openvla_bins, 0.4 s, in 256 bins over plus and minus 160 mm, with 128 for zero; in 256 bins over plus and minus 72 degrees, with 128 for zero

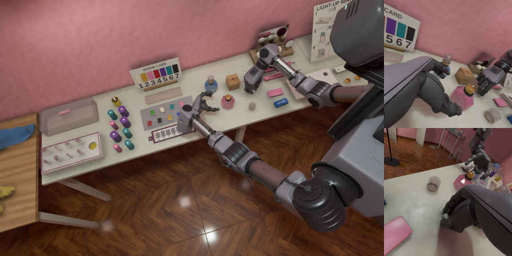R 336 -208 1325, 15 52 84, -83 53 -18, 15, tips 15 32 125, 22 62 126, 5 63 125, -11 40 66, -27 37 60. L 111 -135 1244, 87 -9 48, 33 84 -43, 81, tips 15 1 124, 25 -95 126, 5 -94 125, -11 -40 66, -27 -38 59. Base. Camera 1148, -9 -43 -90

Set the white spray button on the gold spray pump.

128 128 129 128 128 128 0 128 128 127 128 126 128 128 123 128 128 128 128 128 128 128 128 128 128 128 128 128 214 128 128 128 128 128 128 128 128 128 128 128 128 128 128 128 128 128 128
